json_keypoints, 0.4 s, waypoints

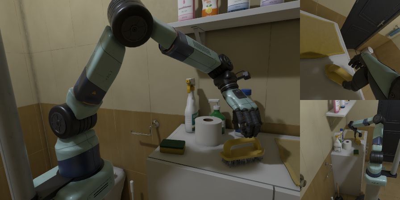R 272 -522 914, 1 -1 -100, -70 -72 0, 54, tips 15 12 125, 21 81 125, 4 81 125, -12 82 122, -28 84 109. Camera -369 -526 1148, 85 48 -20, 48 -88 -6
{"arm": {"points": [270.5, -521.2, 1033.8, 298.0, -495.4, 914.0, 246.2, -548.4, 913.7], "thumb": [15.0, 12.1, 124.7], "index": [20.8, 81.1, 125.3], "middle": [3.8, 81.2, 125.4], "ring": [-12.4, 81.7, 121.7], "little": [-27.7, 84.0, 109.1]}}

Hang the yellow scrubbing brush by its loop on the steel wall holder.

{"arm": {"points": [271.4, -521.9, 1032.0, 298.3, -496.0, 912.1, 246.2, -549.1, 912.0], "thumb": [15.1, 11.3, 124.8], "index": [20.9, 81.9, 125.4], "middle": [3.7, 81.5, 125.4], "ring": [-12.5, 81.5, 121.7], "little": [-27.8, 84.0, 109.0]}}
